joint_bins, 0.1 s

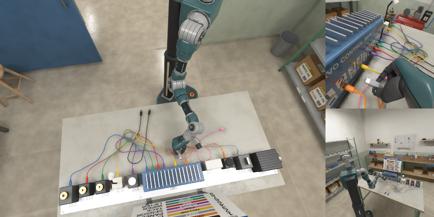R joints -1 17 43 90 -27 -83 103, 294 -631 52, 28 -30 -91, -74 -67 0, 5, tips 17 32 125, 16 58 125, 7 45 63, -10 43 56, -22 42 51. Torso joints 807. Base. Camera 277 -820 1142, -19 34 -92, 86 51 1

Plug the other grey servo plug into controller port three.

128 128 128 128 128 128 128 0 128 128 128 128 128 128 128 128 128 128 128 128 128 128 128 128 128 128 128
